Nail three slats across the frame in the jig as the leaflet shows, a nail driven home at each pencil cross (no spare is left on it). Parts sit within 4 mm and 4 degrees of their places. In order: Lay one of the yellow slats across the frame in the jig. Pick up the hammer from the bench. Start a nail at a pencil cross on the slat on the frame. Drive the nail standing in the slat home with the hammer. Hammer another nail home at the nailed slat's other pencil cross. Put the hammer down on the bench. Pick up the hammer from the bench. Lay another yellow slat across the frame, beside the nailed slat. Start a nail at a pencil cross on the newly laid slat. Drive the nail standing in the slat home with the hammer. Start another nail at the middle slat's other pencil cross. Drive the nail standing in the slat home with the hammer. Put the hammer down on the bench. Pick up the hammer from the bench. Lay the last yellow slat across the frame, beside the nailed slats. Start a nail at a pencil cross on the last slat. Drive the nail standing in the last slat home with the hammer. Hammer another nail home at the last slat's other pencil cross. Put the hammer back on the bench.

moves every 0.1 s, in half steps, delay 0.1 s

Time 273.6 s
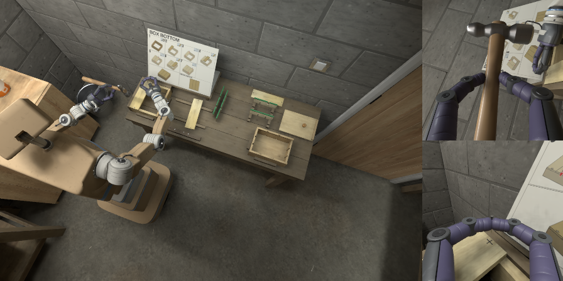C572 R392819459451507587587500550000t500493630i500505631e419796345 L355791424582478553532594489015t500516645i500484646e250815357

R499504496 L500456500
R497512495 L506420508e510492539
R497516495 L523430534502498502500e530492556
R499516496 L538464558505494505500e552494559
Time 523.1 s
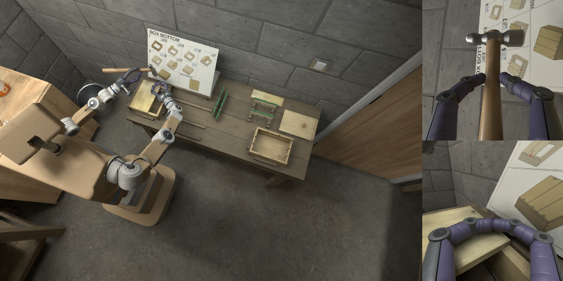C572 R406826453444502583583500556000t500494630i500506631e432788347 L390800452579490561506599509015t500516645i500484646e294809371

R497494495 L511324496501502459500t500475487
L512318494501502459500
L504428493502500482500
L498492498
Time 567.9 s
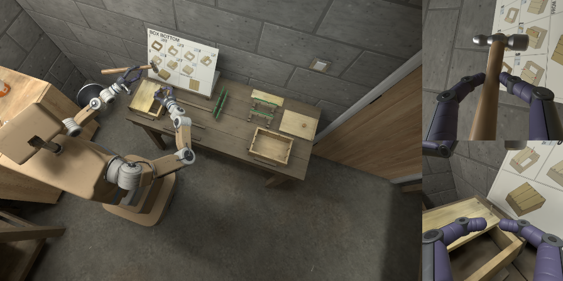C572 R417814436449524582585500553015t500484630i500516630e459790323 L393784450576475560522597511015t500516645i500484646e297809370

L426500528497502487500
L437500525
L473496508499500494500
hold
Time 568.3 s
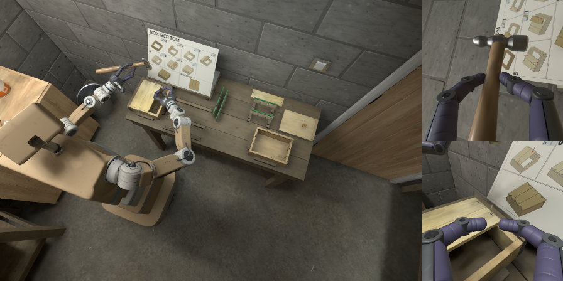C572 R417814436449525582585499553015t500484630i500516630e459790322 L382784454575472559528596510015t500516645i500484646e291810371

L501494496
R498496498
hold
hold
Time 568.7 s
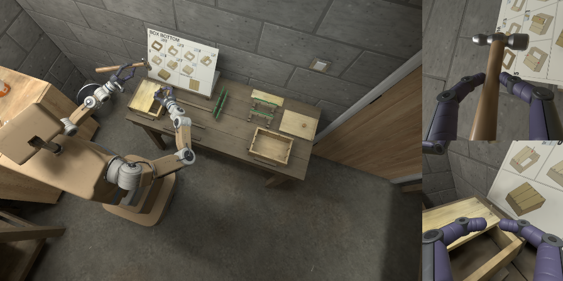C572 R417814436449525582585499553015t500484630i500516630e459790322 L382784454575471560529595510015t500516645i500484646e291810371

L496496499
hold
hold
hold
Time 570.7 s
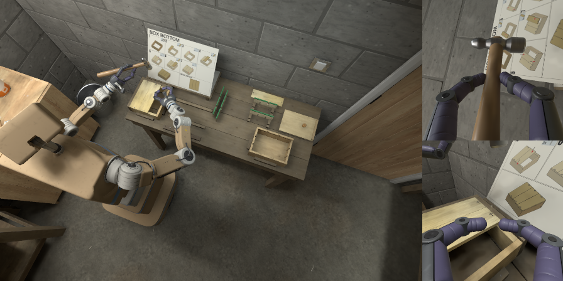C572 R417814436449525582585499553015t500484630i500516630e459790323 L383789453576476560524597509015t500517645i500485645e291810370

L503540488500500510500
L476332533509500461500
L474328535507500459500i500535479
L485426511
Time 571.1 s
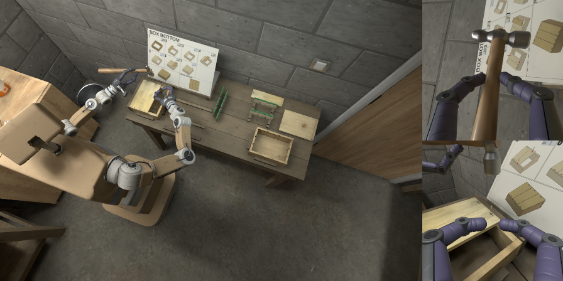C572 R417814436449525582585499553015t500484630i500516630e459790323 L383785454575473560527596509015t500517645i500485645e291810370

hold
hold
hold
hold
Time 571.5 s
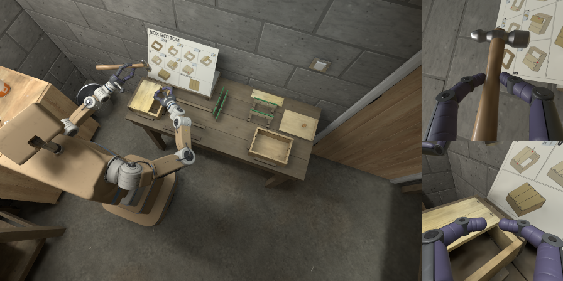C572 R417814436449525582585499553015t500484630i500516630e459790322 L382784454575472560528596509015t500516645i500484646e291810370

L500494508494502499500
L502492517488502499500
L499492512490500500500
L500514498495500505500
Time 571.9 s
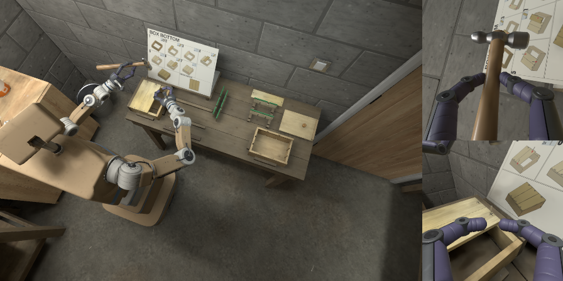C572 R417814436449525582585499553015t500484630i500516630e459790322 L383784456576476561528596504015t500516645i500484646e292809372

L513622468497500530500
L521698452497500549500
L503544486500500510500e494500501
L479332536503500460500
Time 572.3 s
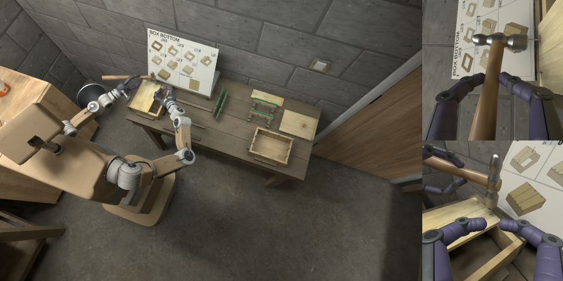C572 R417814436449525582585499553015t500484630i500516630e459790322 L386810451579494561507600501015t500517645i500485645e290811368

L477330536503500460500
L490452506501500488500
L513616470498500528500
L521696452497500549500
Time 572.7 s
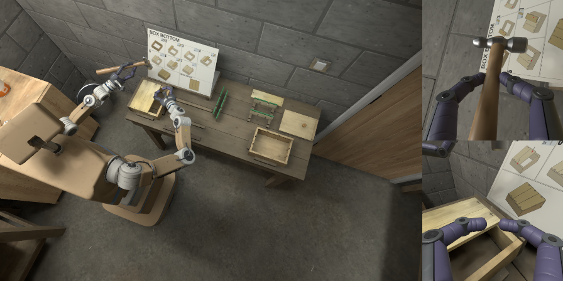C572 R417814436449525582585499553015t500484630i500516630e459790323 L383789456576480561523597503015t500516645i500484646e291809372

L501542486500500510500
L479332536503500460500
L479330536503502460500
L492452506501502488500
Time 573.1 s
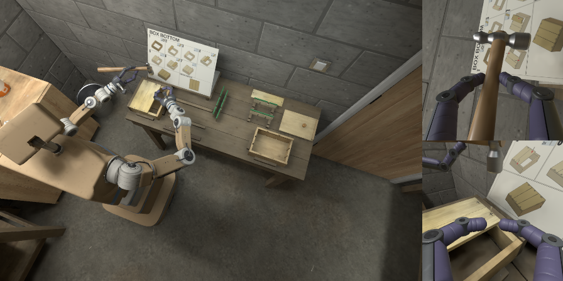C572 R417814436449525582585499553015t500484630i500516630e459790323 L383787456576479561524597503015t500516645i500484646e291810371

L511614472498500526500
L521696452497498549500
L501540486500500510500
L480332534503500460500
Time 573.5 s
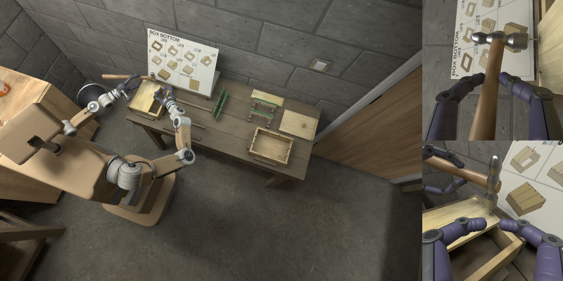C572 R417814436449525582585499553015t500484630i500516630e459790322 L386810450579495561506600500015t500517645i500485645e290811368

L479332536505500460500
L490452508503500488500
L511616472498500526500
L521696452497500549500
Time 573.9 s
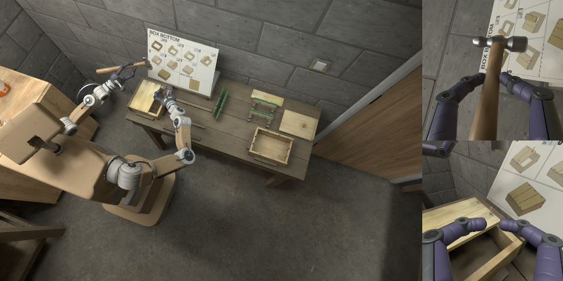C572 R417814436449525582585499553015t500484630i500516630e459790323 L383789456577480561523597503015t500516645i500484646e291809372

L501544486500500510500
L479332536504500458500
L479328536503500460500
L490432510502500484500
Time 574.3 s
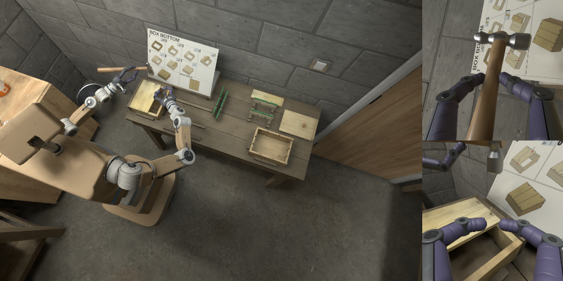C572 R417814436449525582585499553015t500484630i500516630e459790323 L383786456576478561526597503015t500516645i500484646e292809372

L494488499
hold
hold
hold
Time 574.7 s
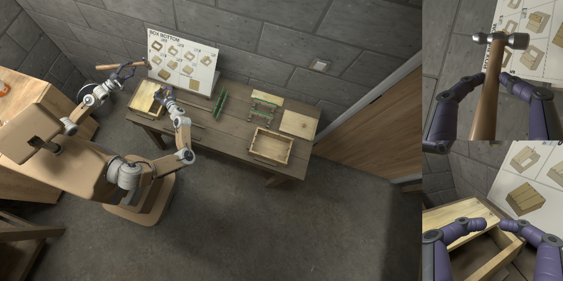C572 R417814436449525582585499553015t500484630i500516630e459790322 L383785456576477561527596503015t500516645i500484646e292809372

L497498493505500495500
L495500487510500494500
L495500487
L500518490503500503500
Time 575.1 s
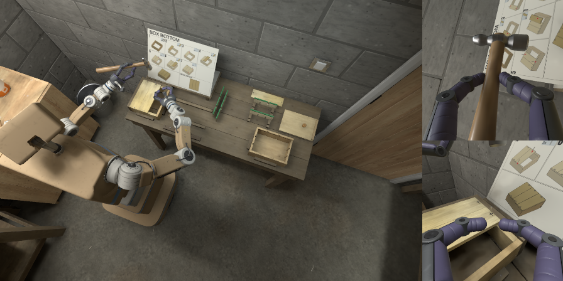C572 R417814436449525582585499553015t500484630i500516630e459790322 L382785455575473560529596507015t500516645i500484646e291810371

L517624471497500530500
L524696456493500550500
L500536490498500510500
L478334534505500460500i500539476
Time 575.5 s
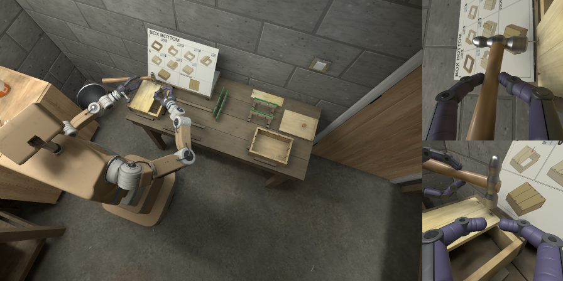C572 R417814436449525582585499553015t500484630i500516630e459790322 L386811449579491560508600504015t500516645i500485645e290812367

L476328533507500459500t500472485i500536479
L490454506503500488500t500474486i500538476
L513616472496500528500i500537478
L525696452493500548500
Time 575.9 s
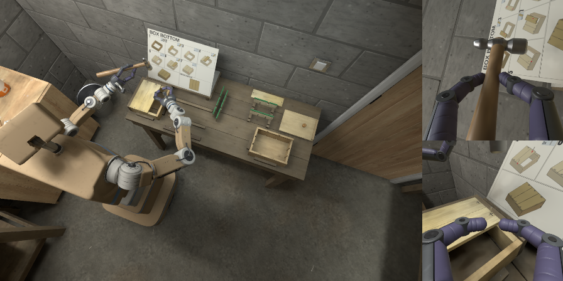C572 R417814436449525582585499553015t500484630i500516630e459790323 L383790454576476560524597507015t500515645i500483646e291810370

L503536488498500508500e496502501
L478334534505500460500e505484534
L475328535507500461500e510482535
L490450506503500488500i500539476e506494512
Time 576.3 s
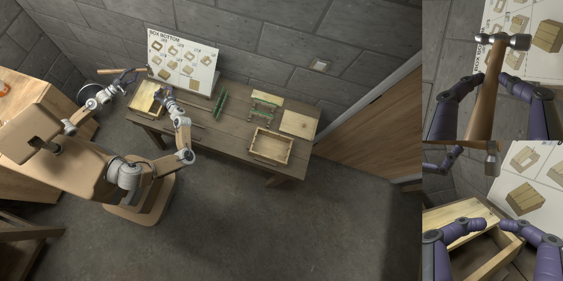C572 R417814436449525582585499553015t500484630i500516630e459790323 L383788454576475560526596507015t500515644i500483647e290810370

L513618472496500528500e494510482
L525696454493500548500
L503536488498500508500
L478336532505500460500
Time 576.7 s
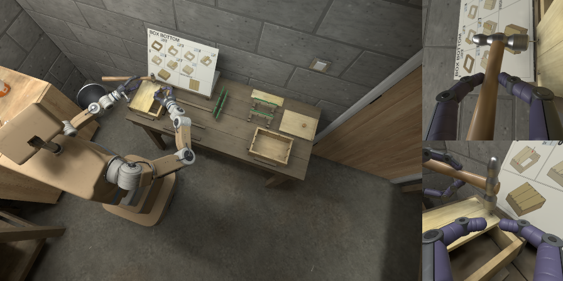C572 R417814436449525582585499553015t500484630i500516630e459790322 L386812449579491561508600504015t500516645i500485646e290812367

L475328535507500461500t500472486i500536478
L490446508503502486500t500474487i500538476
L513618472496500528500
L523696452493500548500
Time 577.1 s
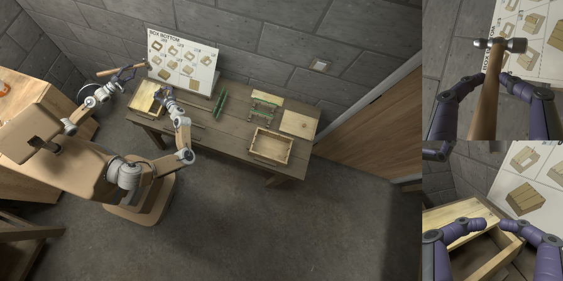C572 R417814436449525582585499553015t500484630i500516630e459790323 L383790454576476560525597507015t500516644i500484646e291810371

L503542486498500510500
L478336534507500461500
L477332536507500461500t500472486i500536478
L490450506503500488500
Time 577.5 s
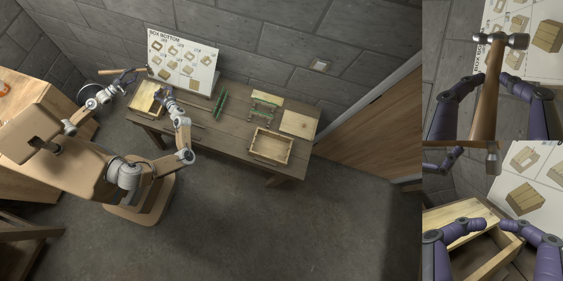C572 R417814436449525582585499553015t500484630i500516630e459790322 L383788454576475560526596507015t500516645i500484646e290811369

L513618470496500528500
L523696454493500548500
L500534490498500508500
L478336534505500460500
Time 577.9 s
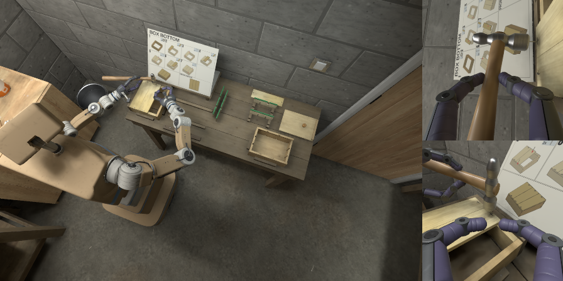C572 R417814436449525582585499553015t500484630i500516630e459790322 L386812449579491560508600504015t500516645i500485646e290812367

L477328536507500461500
L488432509504500484500i500539476
hold
L497494497501500496500
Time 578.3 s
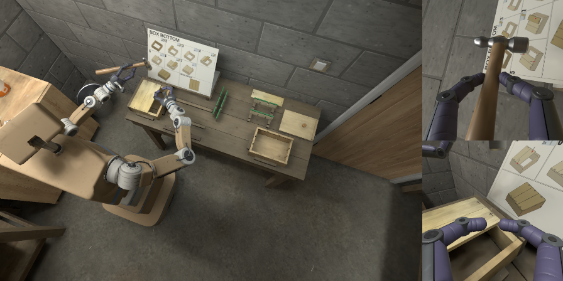C572 R417814436449525582585499553015t500484630i500516630e459790323 L382786455575474560528596507015t500516645i500484646e291810370

hold
hold
L498496500
L501518496499500504500
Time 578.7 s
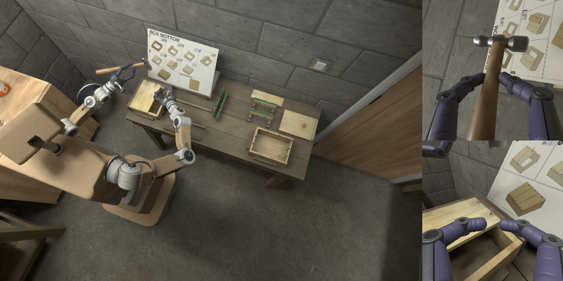C572 R417814436449525582585499553015t500484630i500516630e459790322 L382786455575473560529596507015t500516645i500484646e291810370

L517624471495500532500
L525698454493500550500
L503540488500500510500
L478334534505500460500
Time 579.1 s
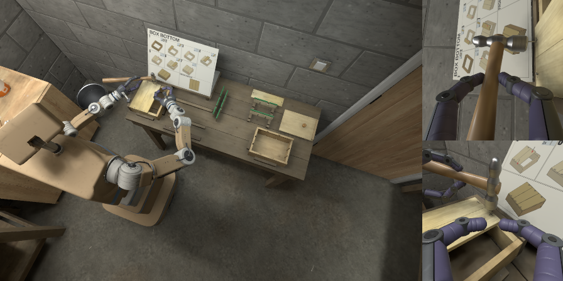C572 R417814436449525582585499553015t500484630i500516630e459790322 L385807450578488561512599505015t500517645i500485646e290812367

L476332533505500460500i500536477
L490450506503500488500i500538476
L513616472496500528500
L525698454493500548500
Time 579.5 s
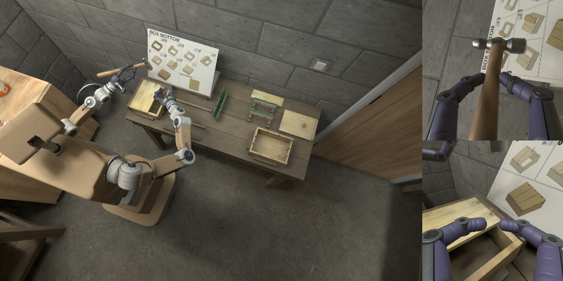C572 R417814436449525582585499553015t500484630i500516630e459790323 L383791454576477561524597507015t500516645i500484646e291810370

L503538488500500508500
L478330534507500461500e505484534
L475324535507500461500i500536478
L490450506501502488500
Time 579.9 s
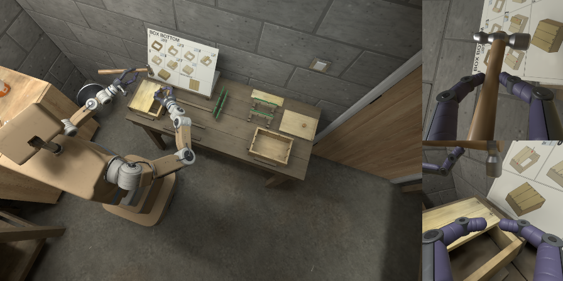C572 R417814436449525582585499553015t500484630i500516630e459790323 L383787455576475560527596507015t500516645i500484646e291810371

L513618472496500528500
L525698452493500548500
L503536488498500508500
L476334533505500458500t500474486i500539476
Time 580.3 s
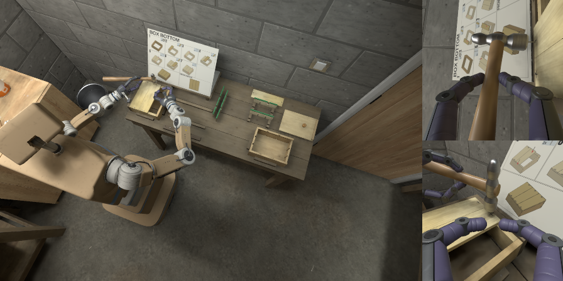C572 R417814436449525582585499553015t500484630i500516630e459790322 L386812449579492561507600503015t500516645i500485645e290811367

L475328535507500459500t500472485i500536478
L492450506503500488500t500474486i500538476
L513614472496500528500
L523696454493500550500
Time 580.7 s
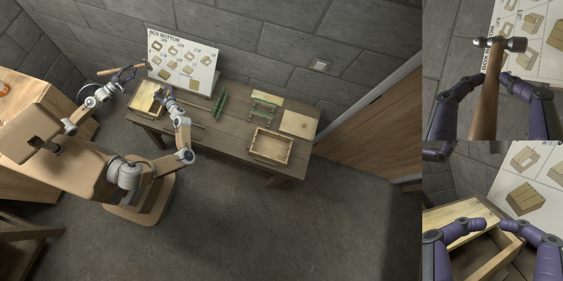C572 R417814436449525582585499553015t500484630i500516630e459790323 L383791454576477561524597506015t500516645i500484646e291810370

L501534488500500508500
L478338532507500461500
L477332536507500461500t500472486i500535479
L490454506501500488500i500537477
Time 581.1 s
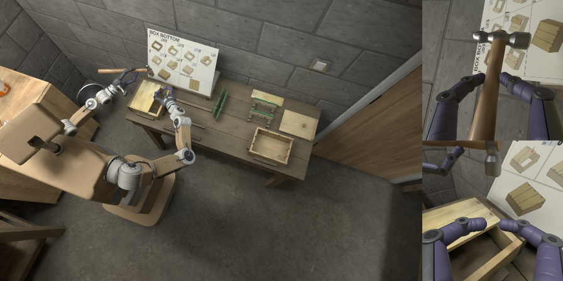C572 R417814436449525582585499553015t500484630i500516630e459790323 L383789454576476560525597507015t500516645i500484646e291810369

L513618472496500528500
L525698454493500548500
L500534490500500508500
L478336532507500461500
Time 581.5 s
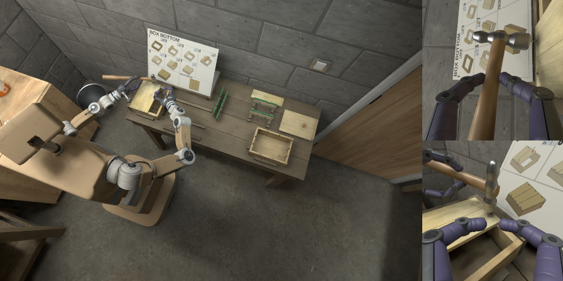C572 R417814436449525582585499553015t500484630i500516630e459790322 L386812449579492561507600504015t500517645i500485645e290812367

L475328535505500460500i500535479
L488430509502502482500
hold
hold
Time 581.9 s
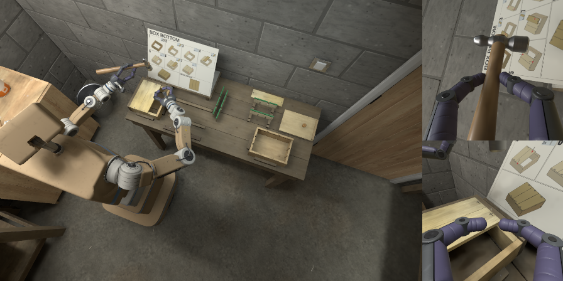C572 R417814436449525582585499553015t500484630i500516630e459790323 L383786455576474560528596507015t500516645i500484646e291810370

hold
L498496500
hold
hold
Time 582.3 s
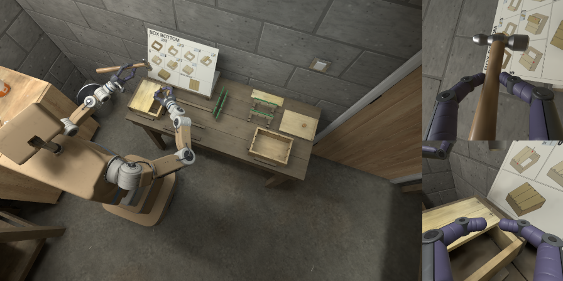C572 R417814436449525582585499553015t500484630i500516630e459790322 L383786455576473560528596507015t500516645i500484646e291810371

L497492497500498500500
L500512492498498508500
L517622469494500534500
L525698452493500550500
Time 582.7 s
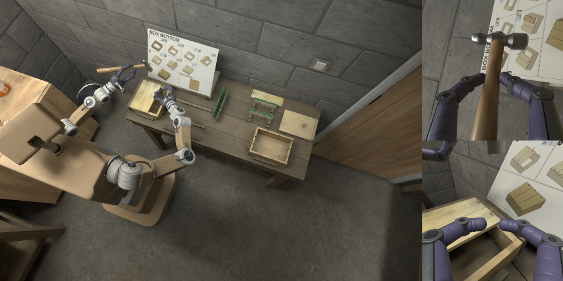C572 R417814436449525582585499553015t500484630i500516630e459790322 L383790454576478561522597506015t500516645i500484646e291810370

L503540488498500510500
L476334533505500460500i500539476
L474330533507500461500i500536478
L490448508503500486500i500538476
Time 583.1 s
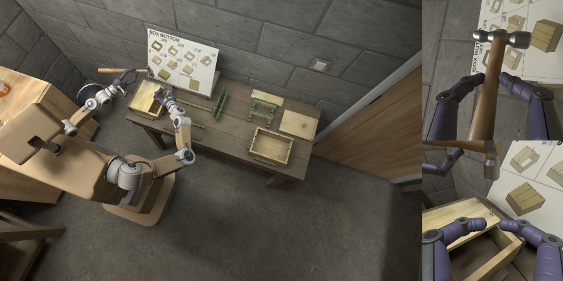C572 R417814436449525582585499553015t500484630i500516630e459790323 L383789454576478561523597507015t500515645i500483646e291811369

L514618473496500528500
L527698453493500548500
L503540488498500510500i500536478
L476332533505500460500e502484535
